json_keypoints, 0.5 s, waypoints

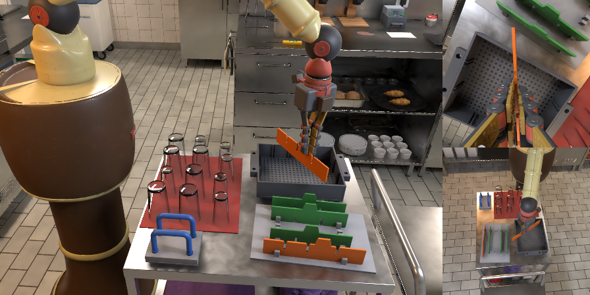R 708 -216 148, -1 0 -100, -90 -43 1, 3. Base. Camera 461 -1072 699, 2 84 -54, 100 -2 0
{"arm": {"points": [708.2, -215.5, 267.7, 718.0, -210.7, 147.6, 697.1, -220.7, 147.7]}, "base": [0.0, 0.0, 0.000]}

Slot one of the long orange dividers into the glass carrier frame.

{"arm": {"points": [719.4, -151.1, 267.7, 722.4, -141.5, 147.7, 715.2, -160.3, 147.7]}, "base": [0.1, 0.3, 0.000]}
